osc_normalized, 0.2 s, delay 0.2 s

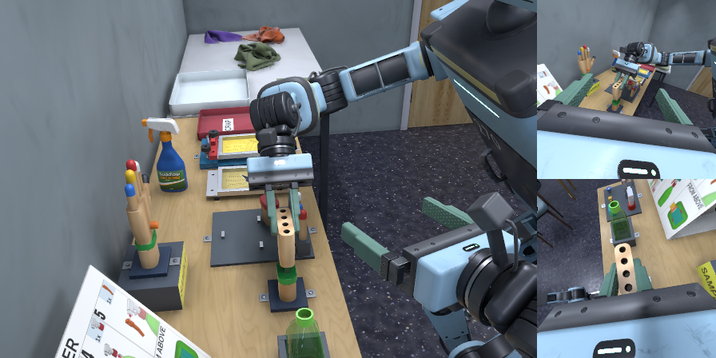R 524 101 154, -1 74 -67, 100 1 0, 25. L 414 308 305, 40 -91 -8, -91 -40 -6, 110. Base. Camera 574 744 636, -4 -86 -51, -100 7 -5

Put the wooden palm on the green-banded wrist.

[-0.004, 0.003, -0.051, 0.000, 0.000, 0.000, 0.63, 0.000, 0.000, 0.000, 0.000, 0.000, 0.000, -1.00, 0.000, 0.000, 0.000]
